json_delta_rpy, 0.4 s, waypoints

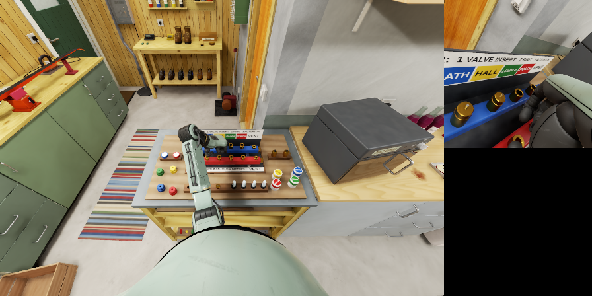R 661 106 996, 3 -4 -100, 61 -79 5, 20, tips 22 29 128, 23 84 130, 8 52 88, -13 48 79. Base. Head 7 49. Camera 107 10 1680, 65 8 -75, 12 -99 0

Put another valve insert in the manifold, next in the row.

{"arm": {"position": {"x": -147.6, "y": 15.9, "z": -51.1}, "rotation": {"roll": -0.5, "pitch": -0.3, "yaw": 4.7}, "thumb": {"thumb_x": 0.1, "thumb_y": 0.3, "thumb_z": 0.0}, "index": {"index_x": 0.1, "index_y": -1.0, "index_z": 0.1}, "middle": {"middle_x": 0.0, "middle_y": 0.2, "middle_z": 1.3}, "ring": {"ring_x": 0.0, "ring_y": 0.0, "ring_z": 1.4}}, "head": {"pan": -0.1, "tilt": 0.0}}
